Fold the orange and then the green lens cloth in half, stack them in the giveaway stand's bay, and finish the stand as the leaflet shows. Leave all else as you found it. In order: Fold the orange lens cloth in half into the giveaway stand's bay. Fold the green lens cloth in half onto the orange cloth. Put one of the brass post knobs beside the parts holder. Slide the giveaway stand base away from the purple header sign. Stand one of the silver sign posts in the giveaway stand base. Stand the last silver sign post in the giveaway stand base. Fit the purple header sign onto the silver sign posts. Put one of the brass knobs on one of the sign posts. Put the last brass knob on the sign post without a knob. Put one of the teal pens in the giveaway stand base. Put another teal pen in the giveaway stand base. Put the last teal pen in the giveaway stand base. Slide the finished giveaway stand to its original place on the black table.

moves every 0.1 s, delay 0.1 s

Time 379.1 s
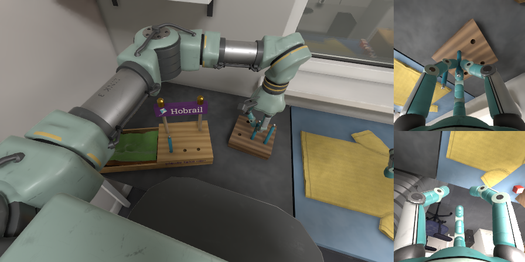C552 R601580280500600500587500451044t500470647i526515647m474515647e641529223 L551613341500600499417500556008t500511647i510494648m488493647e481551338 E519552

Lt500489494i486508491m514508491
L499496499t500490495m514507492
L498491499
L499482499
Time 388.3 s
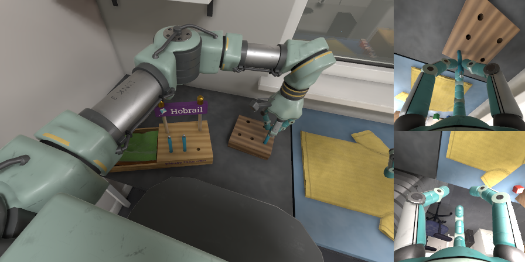C552 R601580280500600500587500451044t500470647i526515647m474515647e641529223 L562613336500600500441500581010t500514647i510494647m488493647e491549334 E519552

Li495503500
Lt500496499i497502498m505503498
Lt500491497i492504494m511506495
L498499499t500490496i492505493m513507494
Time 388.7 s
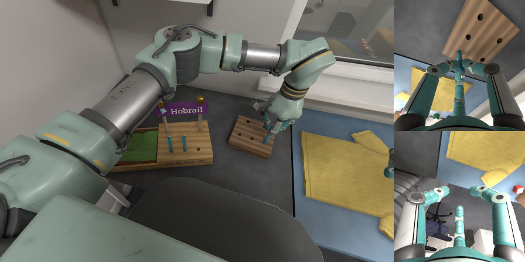C552 R601580280500600500587500451044t500470647i526515647m474515647e641529223 L562613336500600500441500581008t500514647i506496647m487493647e491549334 E519552

Li491505494m511508494
Li492505495
hold
hold
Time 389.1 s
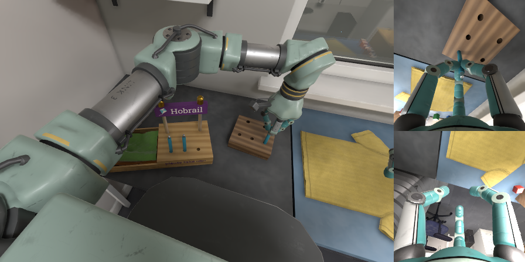C552 R601580280500600500587500451044t500470647i526515647m474515647e641529223 L562613336500600500441500581005t500512647i506496646m490493647e491549334 E519552

L498493499
L498486499
L498474500
L497464499
L489460498
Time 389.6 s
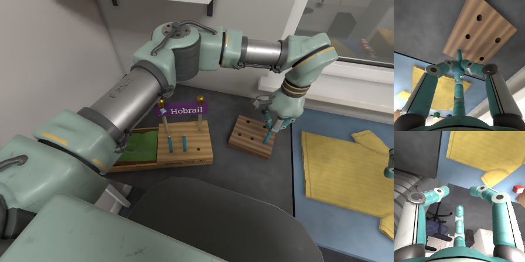C552 R601580280500600500587500451044t500470647i526515647m474515647e641529223 L562610336500600500441500581005t500512647i506497646m490493647e491547334 E519552

L479461497500499500500i492503496
L462471495500497500500
L447481493499496500500
L436490491499495500500
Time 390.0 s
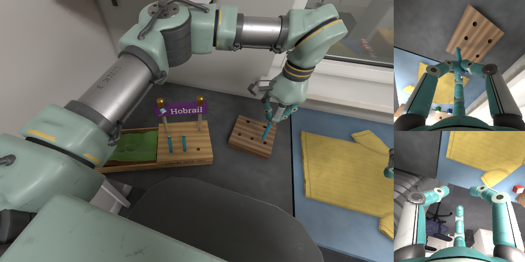C552 R601580280500600500587500451044t500470647i526515647m474515647e641529224 L556598335500600500441500580005t500512647i506496646m490493647e485539335 E519552

L431495490500495500500i492504495m511509493
L429497489500495501500t500491495i491505494m512510492
L429498489500495501500t500489494i490506493m513511491
L429498489499495501500i489506493m514511490
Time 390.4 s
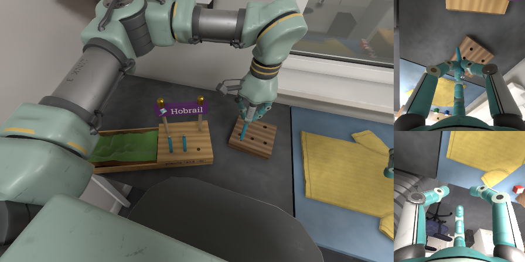C552 R601580280500600500587500451044t500470647i526515647m474515647e641529223 L535595333501600500436500577005t500512646i506496646m490493647e465538341 E519552

L430498490499495500500m514511491
L436501491499495500500i490505494
L446504492500496500500t501491495i492504495m512510492
L463507494500497501500t501492496i494502497m510509494
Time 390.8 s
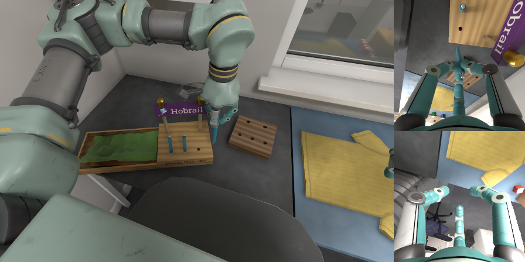C552 R601580280500600500587500451044t500470647i526515647m474515647e642529223 L513595330501600500432501573004t500512646i505497646m490493647e443539341 E519552

L478507496t501492496
L490505498t501492496
Lt501492496
L498500499
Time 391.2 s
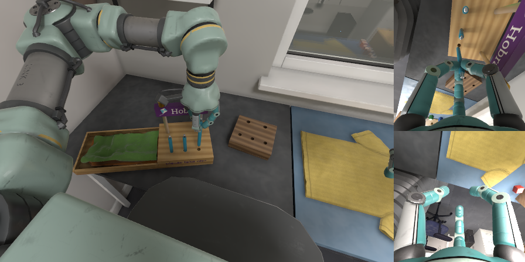C552 R601580280500600500587500451044t500470647i526515647m474515647e642529223 L504598328500600500430500571005t500512646i506496646m490493647e435541341 E519552

hold
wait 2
L500503500
L501506501
L501511501
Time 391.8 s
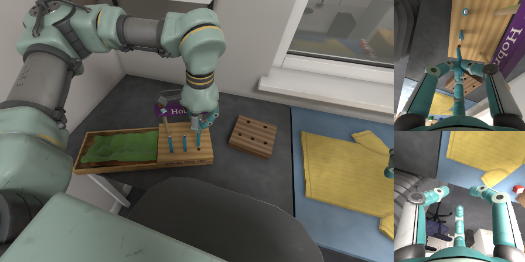C552 R601580280500600500587500451044t500470647i526515647m474515647e642529223 L503598328500600500430500571005t500512646i506496646m490493647e434541341 E519552

L500513500
L499516499
L498517498t501492496m510510493
L498519497
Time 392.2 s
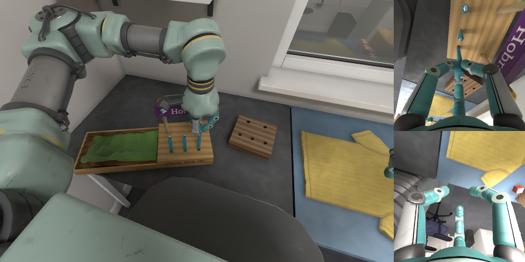C552 R601580280500600500587500451044t500470647i526515647m474515647e642529223 L504603329500600500430500571005t500512646i506496646m490493647e435544341 E519552

L497520497
L498518497
L498514498
L498509499
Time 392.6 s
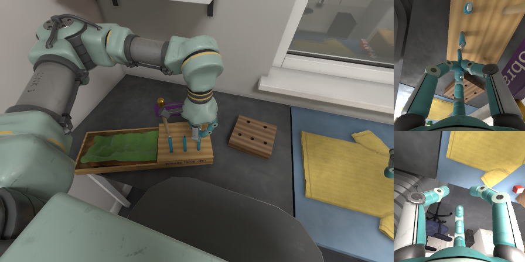C552 R601580280500600500587500451044t500470647i526515647m474515647e642529223 L503609328500600500430500571005t500512646i506496646m490493647e435548341 E519552

hold
hold
L499499499
hold
